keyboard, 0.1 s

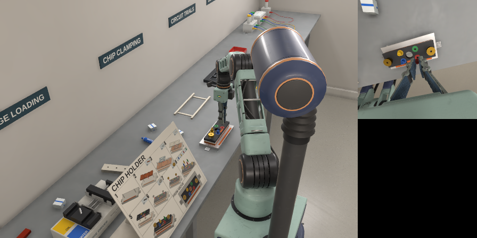R 178 918 1394, 0 100 -1, 48 1 88, 11. Base. Camera 1011, -2 55 84, 100 4 0

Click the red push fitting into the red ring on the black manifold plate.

> d1 f3 x11
